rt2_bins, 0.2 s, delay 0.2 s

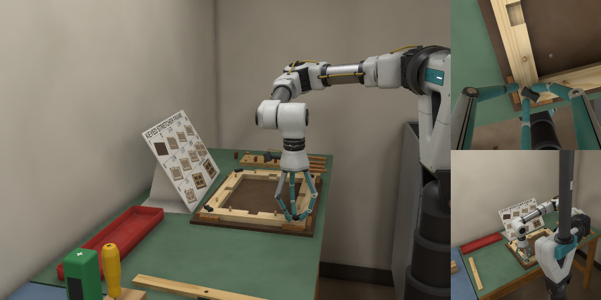R 379 -63 46, -4 -2 -100, -81 -59 4, 25, tips 0 -21 201, 15 9 200, -16 9 199. Base. Camera 446 1044 556, 11 -96 -27, -99 -11 -2

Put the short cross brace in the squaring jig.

0 130 103 139 131 124 117 181 128 125 128 132 130 129 124 130 128 128 128 128
